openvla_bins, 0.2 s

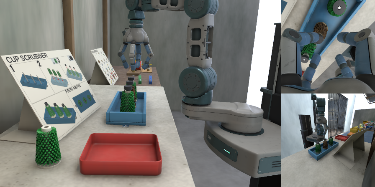R -23 -124 1059, -2 97 23, 98 7 -20, 60, tips 0 -40 157, 40 0 158, 0 39 158, -39 0 158. Base. Camera 329, 2 -97 -23

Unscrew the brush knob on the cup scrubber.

125 128 125 127 153 134 96 128 128 128 128 128 128 128 128 128 128 128 128 128 128 128
